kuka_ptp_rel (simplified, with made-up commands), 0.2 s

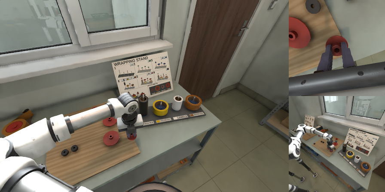R joints -88 94 98 130 92 81 115, 576 148 83, 0 0 -100, 40 -91 0, 20. Torso joints 580. Base. Camera 252 17 657, 72 15 -67, 20 -98 0

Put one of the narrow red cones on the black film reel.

PTP_REL {A1 4.02, A2 1.05, A3 -4.21, A4 -4.86, A5 -3.96, A6 2.88, A7 0.89}
GRIP(15.0)
